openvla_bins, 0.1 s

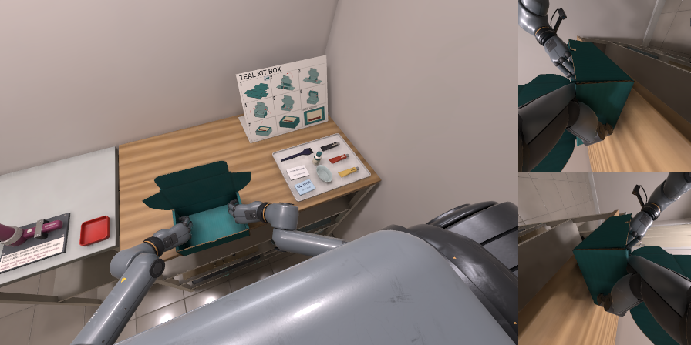R -62 133 784, -22 -17 96, -96 24 -17, 8, tips 17 39 121, 25 63 124, 6 64 124, -14 66 121. L -280 197 756, -26 -16 95, -94 25 -22, 4, tips 15 -33 123, 24 -53 124, 6 -54 124, -13 -54 120. Base. Camera 1613, 0 -55 -84

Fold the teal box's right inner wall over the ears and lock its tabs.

128 128 128 128 128 128 40 128 128 128 128 128 128 128 127 128 128 127 128 128 128 128 128 128 128 0 128 128 128 128 128 128 128 128 128 128 128 128 128 128 128
